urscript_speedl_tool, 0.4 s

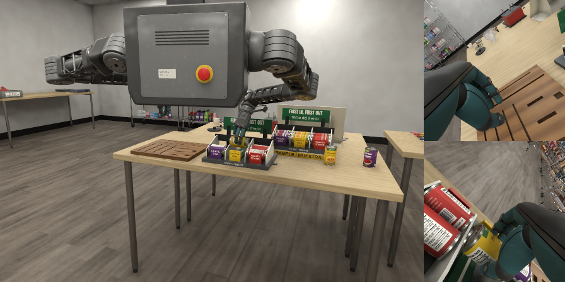R 140 325 1340, -18 97 14, -37 7 -92, 46, tips 16 16 125, 24 77 126, 6 76 125, -10 43 55. L -244 209 1437, 6 99 9, -40 10 -91, 16, tips 15 -31 125, 24 -62 126, 6 -62 126, -10 -40 66. Base. Camera 431, 0 24 97, 100 0 0

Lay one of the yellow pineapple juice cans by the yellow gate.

speedl(in_tool([0.014, 0.007, 0.074, 0.00, 0.00, 0.00]), a=5) # right
rq_move(174) # right
set_thumb([0.000, 0.000, 0.000]) # right
set_index([0.000, 0.000, 0.000]) # right
set_middle([0.000, 0.000, 0.000]) # right
set_ring([0.000, 0.000, 0.000]) # right
speedl(in_tool([0.000, 0.000, 0.000, 0.00, 0.00, 0.00]), a=5) # left
rq_move(213) # left
set_thumb([0.000, 0.000, 0.000]) # left
set_index([0.000, 0.000, 0.000]) # left
set_middle([0.000, 0.000, 0.000]) # left
set_ring([0.000, 0.000, 0.000]) # left
set_base([0.000, 0.000, 0.000])
